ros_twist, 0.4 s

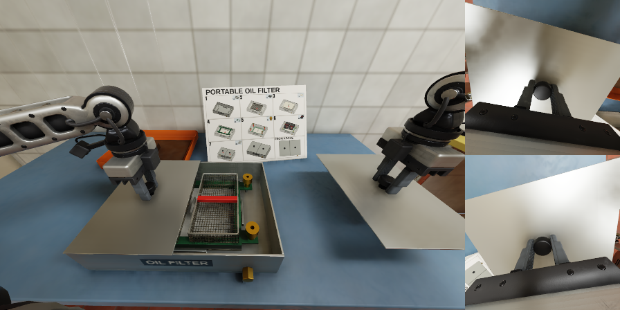R 494 -235 130, 0 0 -100, -95 -31 0, 31. L 308 314 104, 0 0 -100, 95 31 0, 31. Base. Head 19 36. Camera 124 28 401, 77 26 -58, 32 -95 0

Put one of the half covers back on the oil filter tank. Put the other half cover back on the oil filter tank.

right_twist: {linear: {x: 0.000, y: 0.000, z: 0.014}, angular: {x: 0.00, y: 0.00, z: 0.00}}
right_gripper: {position: 0.000}
left_twist: {linear: {x: 0.000, y: 0.000, z: 0.000}, angular: {x: 0.00, y: 0.00, z: 0.00}}
left_gripper: {position: 0.021}
cmd_vel: {linear: {x: 0.000, y: 0.000}, angular: {z: 0.000}}
head: {pan: 0.00, tilt: 0.00}
